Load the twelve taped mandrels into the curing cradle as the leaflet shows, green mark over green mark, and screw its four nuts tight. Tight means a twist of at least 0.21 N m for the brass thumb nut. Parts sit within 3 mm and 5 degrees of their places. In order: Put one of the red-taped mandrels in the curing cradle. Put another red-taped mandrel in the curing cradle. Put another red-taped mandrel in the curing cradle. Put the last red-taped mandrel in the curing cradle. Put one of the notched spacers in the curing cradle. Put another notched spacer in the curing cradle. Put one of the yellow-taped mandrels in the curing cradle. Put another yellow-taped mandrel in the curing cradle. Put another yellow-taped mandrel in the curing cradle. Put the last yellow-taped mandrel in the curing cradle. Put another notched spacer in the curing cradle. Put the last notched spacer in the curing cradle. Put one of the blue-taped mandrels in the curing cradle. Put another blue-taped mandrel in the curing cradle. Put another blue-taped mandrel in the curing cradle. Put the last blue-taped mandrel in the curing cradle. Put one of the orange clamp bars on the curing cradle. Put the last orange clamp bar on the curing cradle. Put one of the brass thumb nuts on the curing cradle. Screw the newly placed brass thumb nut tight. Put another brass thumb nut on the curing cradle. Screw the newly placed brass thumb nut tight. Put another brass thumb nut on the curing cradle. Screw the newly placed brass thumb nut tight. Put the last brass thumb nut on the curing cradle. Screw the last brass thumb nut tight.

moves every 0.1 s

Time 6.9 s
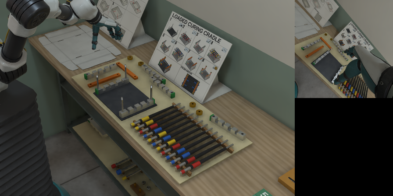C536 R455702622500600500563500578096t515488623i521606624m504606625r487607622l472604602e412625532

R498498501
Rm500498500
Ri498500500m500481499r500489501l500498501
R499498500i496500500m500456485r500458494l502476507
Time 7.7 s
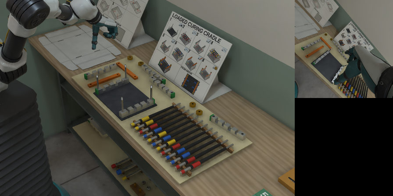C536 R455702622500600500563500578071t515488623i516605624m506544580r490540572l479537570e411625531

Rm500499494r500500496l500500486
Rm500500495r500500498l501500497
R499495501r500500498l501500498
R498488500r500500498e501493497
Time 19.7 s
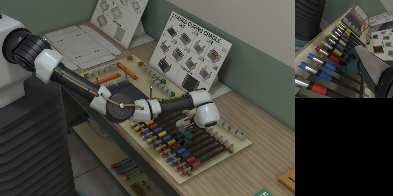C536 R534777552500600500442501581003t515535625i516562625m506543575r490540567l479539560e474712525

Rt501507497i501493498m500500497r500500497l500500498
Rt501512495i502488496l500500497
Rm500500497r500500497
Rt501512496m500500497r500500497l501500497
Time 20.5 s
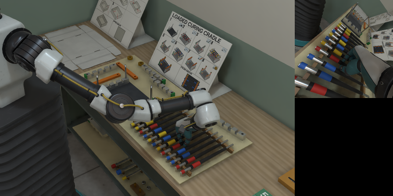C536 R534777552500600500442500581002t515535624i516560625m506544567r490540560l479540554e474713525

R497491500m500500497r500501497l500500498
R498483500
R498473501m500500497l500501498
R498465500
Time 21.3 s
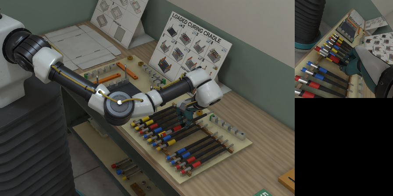C536 R534752552500600499442501581002t515535624i516560625m506545563r490542557l478541551e475703513

R498462500
R498470500
R498483500
R498492500
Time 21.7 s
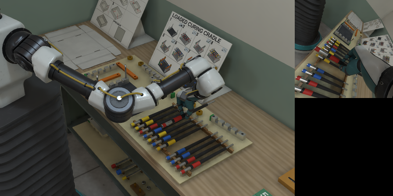C536 R534742552500600499442501581002t515535624i516560625m506545563r490542556l478542551e476697510

hold
hold
B498502505
B492508519
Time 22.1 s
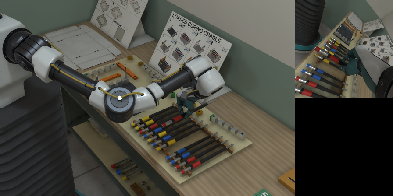C536 R534742554500600499441500581002t515535624i516560625m506545563r490542556l478542551e476697510

B483516537
B477522550
B476523553
B480519544
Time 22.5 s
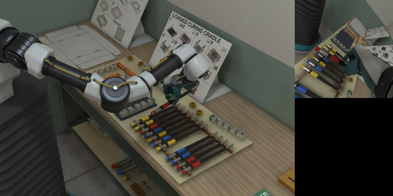C536 R520741575501600499430501572002t515535624i516560625m506545563r490542556l478542551e471697522

B489511525
hold
hold
hold
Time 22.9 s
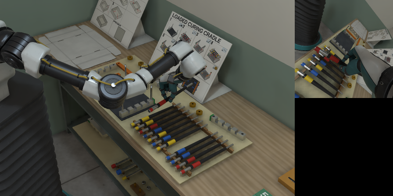C536 R519743579500600500429500570002t515535624i516560625m506545563r490542556l478542551e469698528

hold
hold
hold
hold
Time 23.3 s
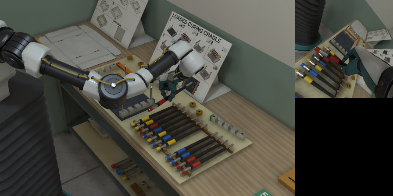C536 R519742579500600499429501570002t515535624i516560625m506545563r490542556l478542551e469697527

hold
hold
hold
R495497508500504500500
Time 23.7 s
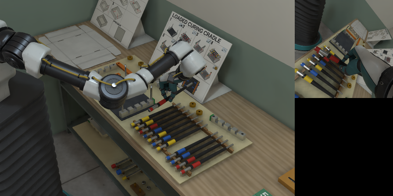C536 R519742579500600499429500570002t515535624i516560625m506545563r490542556l478542551e469697527

R491497517500508500500
R488497525500512500500
R488497528500516500500t502512497r500501500
R486498530500518500500
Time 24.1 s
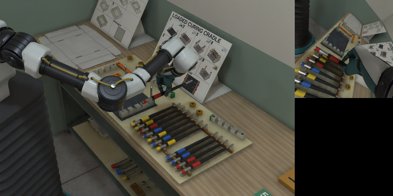C536 R515742590500600499444501583002t515535624i516560625m506545563r490543556l478542551e468697525

R486498528501519499500
R485497527501520499500
R485497525501520500500
R485497525501520500500
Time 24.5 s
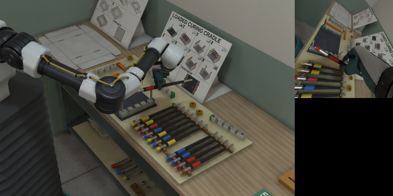C536 R509742601500600499469501595002t516535624i516560625m506545563r490543556l478542551e467695519

R486498523501519500500
R485498522500519500500
R484498522500520500500
R483498522500520499500
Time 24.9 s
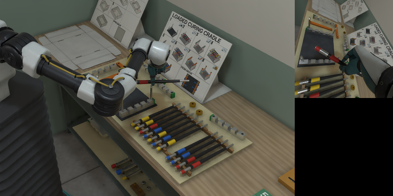C536 R503742610500600499496501600002t516535624i516560625m506545563r490543556l478542551e466696517

R483498521501520499500
R482498520501520500500
R482498520500520500500
R482498520500520500500
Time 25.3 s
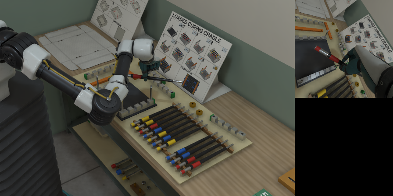C536 R496742618500600500524500597002t516535625i516560625m506545563r490543556l478542551e462709521

R481499520500519500500
R480499519500520499500
R479499519500519499500
R478499519500519499500
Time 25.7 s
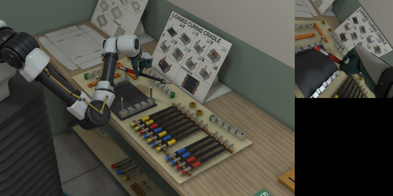C536 R488743626500600501550499586002t516535625i516560625m506545563r490543556l478542551e450731537

R477501519499519500500
R475502519499519500500
R473503519499519500500
R473505517499518500500
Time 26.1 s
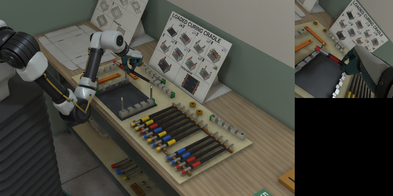C536 R478744633499600501572500569002t516535625i516560625m506545563r490543556l478542551e429745562

R475507514499515500500
R481509510499511499500
R488509506499508499500
R494506502
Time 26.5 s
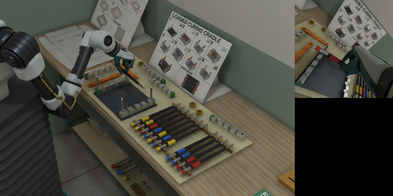C536 R472748637500600500582500558002t516535625i516560625m506545563r490543556l478542551e412747574

R497501501
hold
hold
hold
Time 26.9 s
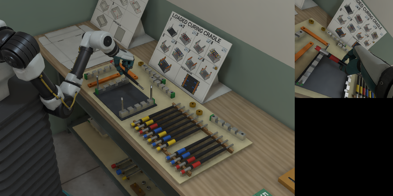C536 R472749637500600500582500558002t516535625i516560625m506545563r490543556l478542551e411747575

hold
hold
R499507501500499500500
R499517502
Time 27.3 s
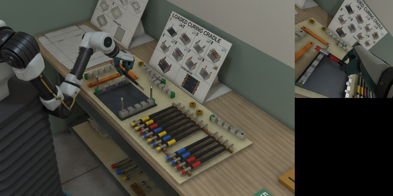C536 R472751638500600500581501558002t516535625i516560625m506545563r490543556l478542551e410748575

R498527501500499500500
R498532500
R498536500
R499535500
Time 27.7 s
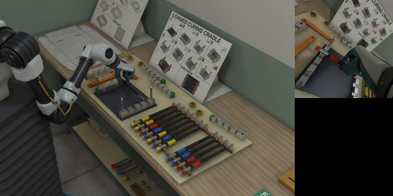C536 R472765638500600500581501559002t516535625i516560625m506545563r490543556l478542551e407750569

R499531500
R499524499
R499516499
R499509500
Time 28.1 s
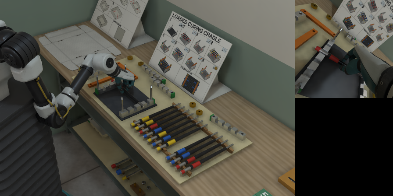C536 R472775638500600500581500559002t516535625i516560625m506545563r490543556l478542551e404751565

R499503500
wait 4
R499499500t501506498i501495498
Rt500499500i500499500
Rt500498500i500502500
Rt500498500i500502500
hold
hold
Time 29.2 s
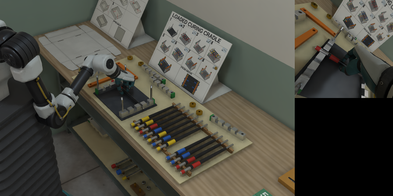C536 R472776638500600500581500559006t516532625i516562625m506545563r490543556l478542551e404751564

Rt500498500i500499500m500500501r500500501l500500501
Rm500498504r500498503l501498503
Ri499500501m500497505r500497504l501497504
R499494500t499500500m500499510r500498509l501498507
R499487500
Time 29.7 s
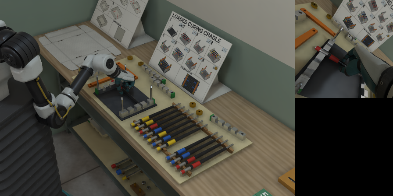C536 R472775638500600500581500559006t515531625i515563626m507542571r490540563l479539557e404751564

R502479494500503500500m500502505r500501504
R506476482500507500500m500501502r500500501
R512477469500512500500
R518482459500516500500
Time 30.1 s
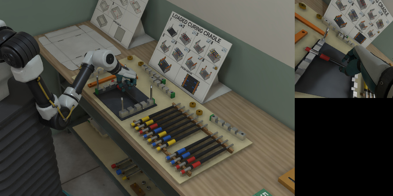C536 R476766629500600500587500548007t515531625i515562626m507544574r490540566l479539559e408751561

R521486454500519500500
R521491455500520500500
R520493458500520500500
R520495461500519500500
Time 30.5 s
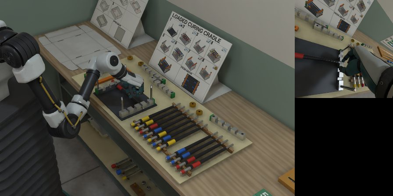C536 R485763611500600501598500522007t515531625i515562626m507544574r490540566l479539559e420749546

R520495463499519500500
R520496464499519500500
R520496465499520500500
R521497466500520500500
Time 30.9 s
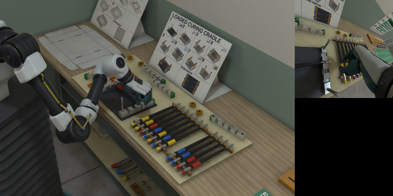C536 R494762596500600501600500494007t515531625i515562626m507544574r490540566l479539559e431743532

R521497466500520500500
R522498466500520500500
R522498466499520500500
R522498467499519500500
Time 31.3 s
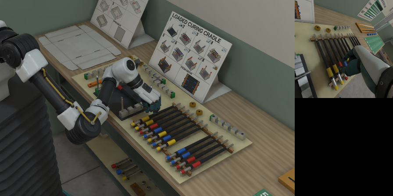C536 R503762582500600501594500466007t515531625i515562626m507544574r490540566l479539559e443731520

R523498466500519500500
R525498466500520500500
R527498465500520500500
R528499464500520500500
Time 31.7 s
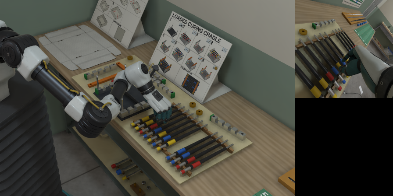C536 R514762567500600501581501442007t515531625i515562626m507544574r490540566l479539559e454713510

R531499462499520500500
R532499461499519500500
R534500460500517500500
R537500458500514499500
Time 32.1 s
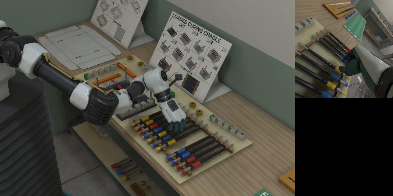C536 R529763551500600501563501423007t515531625i515562626m507544574r490540566l479539559e461698508

R538501458500510499500
R538502460
R535504463
R532507467
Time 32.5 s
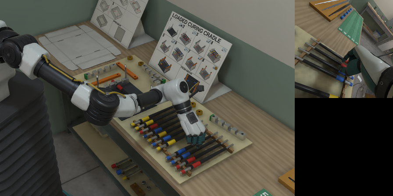C536 R545765535500600501558501419007t515531625i515562626m507544574r490540566l479539559e461700511

R524509475
R515511484
R507508493
hold
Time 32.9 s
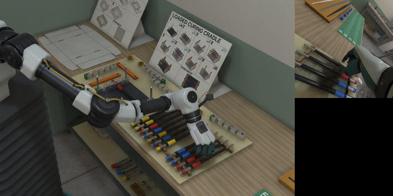C536 R552769529500600501558501419007t515531625i515562626m507544574r490540566l479539559e461708518

hold
R498498500
hold
hold
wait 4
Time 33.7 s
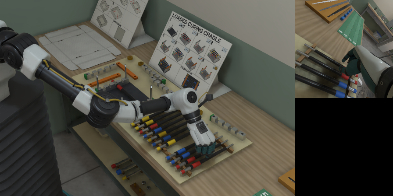C536 R552769529500600500559500419007t515531625i515562626m507544574r490540566l479539559e461709518

R497498500
hold
hold
hold
R497500498
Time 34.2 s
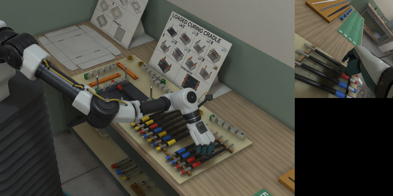C536 R551769529500600500559500419007t515531625i515562626m507544574r490540566l479539559e460709518

R497503495499501501500
R497508496
R497512499
R498513500
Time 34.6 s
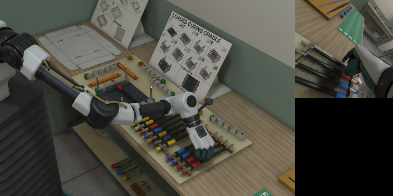C536 R551774528499600500558500418007t515531625i515562626m507544574r490540566l479539559e460712520

R498511500
R498507500
R498503500t500499500
R498500501
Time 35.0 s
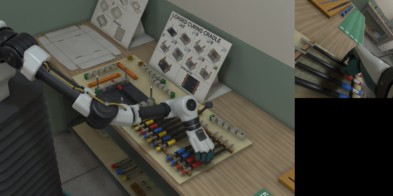C536 R551777528499600500558500419005t515533624i515562626m507544574r490540566l479539559e459715523

Rt501498500
Rt501497500
hold
Rt501496501
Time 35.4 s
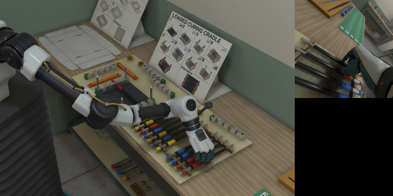C536 R551777528499600500558500419004t515533623i515562626m507544574r490540566l479539559e459715523

Rt500495501
Ri500497500
Rt500496501i501494500
Rt500497501
